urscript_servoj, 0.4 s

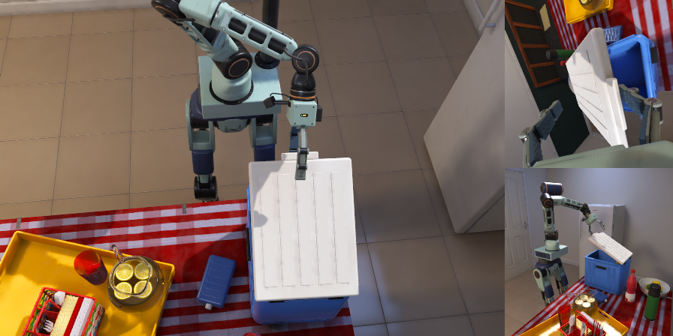R joints 66 30 118 121 -68 67 -9, 471 136 501, 63 -10 -77, -77 3 -63, 121. Torso joints 431. Camera 1095 -66 1602, -50 7 -86, 10 99 2
servoj([1.1494, 0.5197, 2.0616, 2.1198, -1.1844, 1.1756, -0.1654])
rq_move(32)
set_torso([0.431])

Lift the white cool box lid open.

servoj([1.2294, 0.7259, 2.1491, 1.9989, -1.3015, 1.0854, -0.3706])
rq_move(33)
